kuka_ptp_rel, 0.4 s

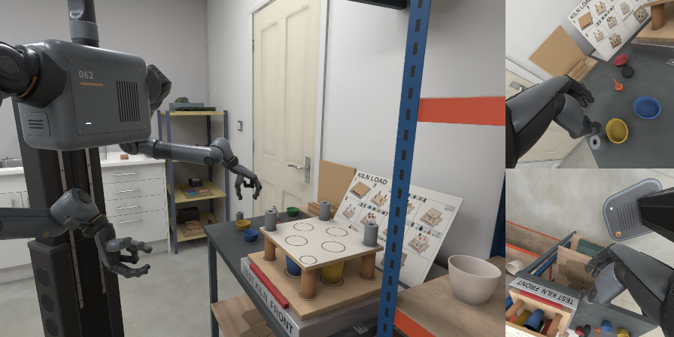R joints 13 51 -107 121 -46 -66 -86, 236 -42 111, 86 47 -21, -18 -12 -98, 38, tips 17 20 123, 26 74 125, 6 74 125, -13 40 66. L joints -47 18 10 130 5 -54 36, 283 466 143, 1 0 -100, -80 -60 -1, 42, tips 17 -18 124, 26 -76 125, 6 -77 125, -13 -40 67. Torso joints 881. Base. Camera 782 -541 498, -42 88 -21, 90 43 0

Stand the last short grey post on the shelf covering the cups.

R: PTP_REL {A1 0.05, A2 0.03, A3 0.03, A4 0.01, A5 0.08, A6 0.06, A7 0.00}
R: GRIP(37.7)
L: PTP_REL {A1 -3.03, A2 -2.62, A3 1.23, A4 -8.46, A5 0.76, A6 10.82, A7 -1.70}
L: GRIP(42.7)
